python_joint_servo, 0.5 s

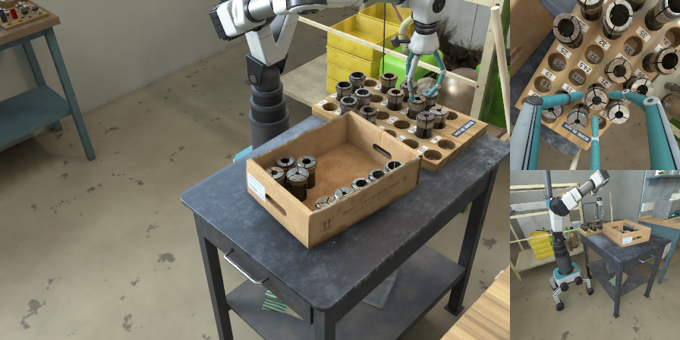R joints 127 7 -110 95 117 -73 -17, 585 97 897, 1 0 -100, -11 99 0, 57, tips 0 -34 199, 31 19 200, -29 17 199. Torso joints 223. Base. Camera 1325 -1201 1771, -60 50 -62, 68 73 -8
arm.servo_j([2.220, 0.128, -1.926, 1.658, 2.034, -1.274, -0.302])
arm.gripper.move(0.057)
arm.move_thumb(0.000, -0.034, 0.199)
arm.move_index(0.031, 0.019, 0.200)
arm.move_middle(-0.029, 0.017, 0.199)
torso.move(0.223)
base.move(0.000, 0.000, 0.000)

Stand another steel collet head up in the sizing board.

arm.servo_j([2.309, 0.402, -1.933, 1.840, 2.053, -1.334, -0.474])
arm.gripper.move(0.064)
arm.move_thumb(0.000, -0.039, 0.199)
arm.move_index(0.033, 0.020, 0.200)
arm.move_middle(-0.033, 0.019, 0.199)
